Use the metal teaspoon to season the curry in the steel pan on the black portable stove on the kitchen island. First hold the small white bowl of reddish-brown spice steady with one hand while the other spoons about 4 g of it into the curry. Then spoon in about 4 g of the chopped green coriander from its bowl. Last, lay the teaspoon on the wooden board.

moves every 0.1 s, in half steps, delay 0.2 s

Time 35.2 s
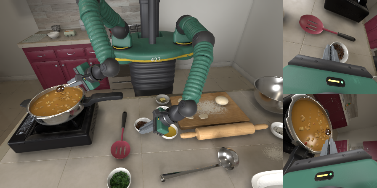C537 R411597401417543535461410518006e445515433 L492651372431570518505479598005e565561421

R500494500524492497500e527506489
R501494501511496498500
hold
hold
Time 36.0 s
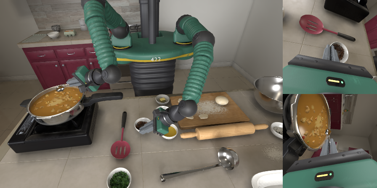C537 R411596400415535539458410490006e451518429 L492651372431570518505479598005e565561421

hold
hold
hold
hold
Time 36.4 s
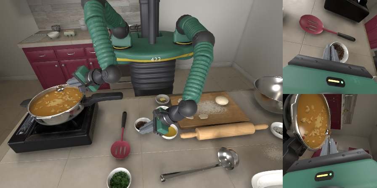C537 R411596400415535539458410491006e451518429 L492651372431570518505479598005e565561421

hold
R523494501494500497500
R547492501486498491500
R579488501475498485500
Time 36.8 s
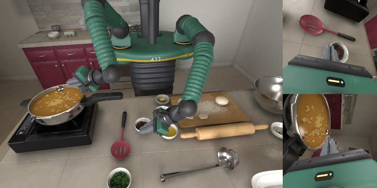C537 R411596400415535539458410491006e451518429 L492651372431570518505479598005e565561421

R605486503467500478500
R617486502463500474500
R620488499462500473500
R620490499463500474500
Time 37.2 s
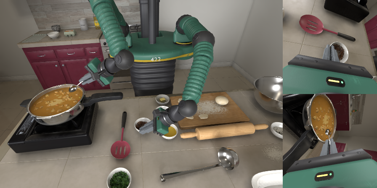C537 R430594400420553528447416508006e455510435 L492651372431570518505479598005e565561421

R619492500463500474500e521468538
R619494500460500474500e518470538
R619496500460500474500
R619500500462500473500
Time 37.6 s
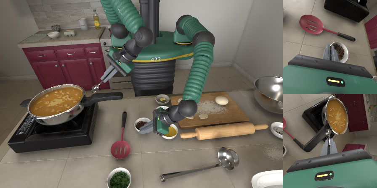C537 R455593399432573509432433529006e461501444 L492651372431570518505479598005e565561421

R616508500462498473500
R606532501462498473500
R596560502462500473500
R589582500462498473500
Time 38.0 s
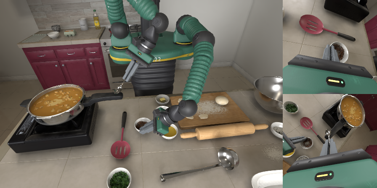C537 R481594399447584485421458545006e466495452 L492651372431570518505479598005e565561421

R582592501463498474500
R571594501473498473500e535536458
R558590499486500472500
R532582493509500471500
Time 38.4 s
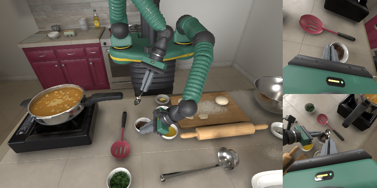C537 R499613399463585462416487552006e474497450 L493651372431570518505479598005e565561421

R506568489527500470500
R494548487530500476500
R491532490522500483500
R493514495
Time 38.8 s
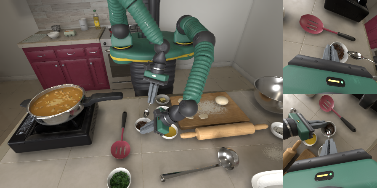C537 R505629397481594471415499553006e473505440 L493651372431570518505479598005e565561421

R499502501503500497500
hold
hold
hold
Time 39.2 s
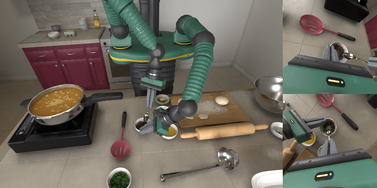C537 R504633396486597478415500552006e467508436 L492651372431570518505479598005e565561421

hold
hold
hold
hold
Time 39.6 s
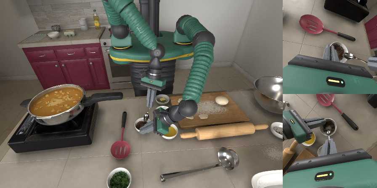C537 R504633396486597478415500553006e467508436 L493651372431570518505479598005e565561421

hold
hold
hold
hold
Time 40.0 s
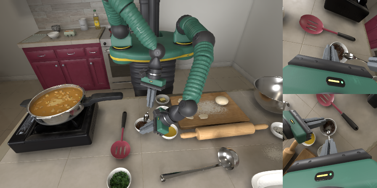C537 R504633396486597478415500553006e467508436 L493651372431570518505479598005e565561421

hold
Re489510491
Re478516485
Re473520482
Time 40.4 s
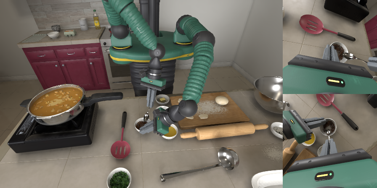C537 R504633396486597478415500553006e467508436 L493651372431570518505479598005e565561421

R503496494503502497500
R511496488507504493500
R516494482509506492500
R515496481510508491500
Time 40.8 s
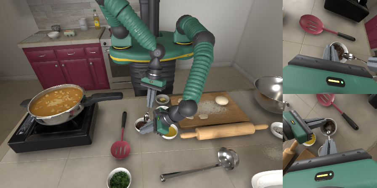C537 R505632395487597480416500553006e463511433 L493651372431570518505479598005e565561421

R509510486507506493500
R504528496
R501532501
R500524503
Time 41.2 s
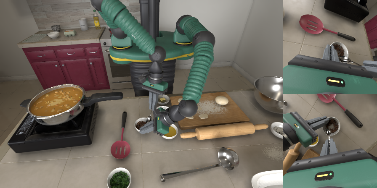C537 R508634391492599487418501557006e460516430 L493651372431570518505479598005e565561421

R496522498488510495500
R493528493472524490500e519490507
R488522492463532483500e523482514
R483512496462536475500e505486509
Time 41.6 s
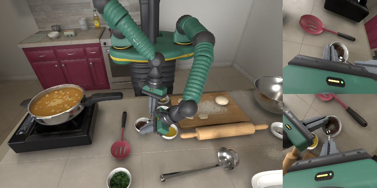C537 R507641390493598480421507561006e462518428 L493651372431570518505479598005e565561421

R481506503469534474500e479502498
R480502505473528476500
R478502506477520483500
R482502510483512491500
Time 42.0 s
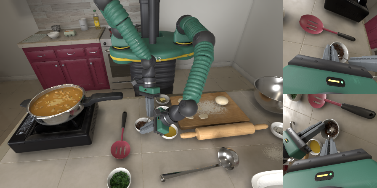C537 R503644390501590457442535573006e463516430 L493651372431570518505479598005e565561421

R484500515492506497500
R486498518
R486496515499500501500
R488496511496500501500
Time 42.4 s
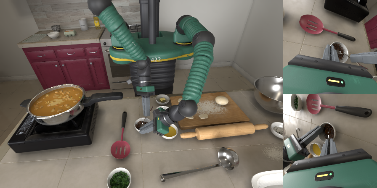C537 R499645392503585448450546573006e457520428 L492651372431570518505479598005e565561421

R488496508497500503500
R487494504496500504500
R489494502497498508500
R493496504498496515500
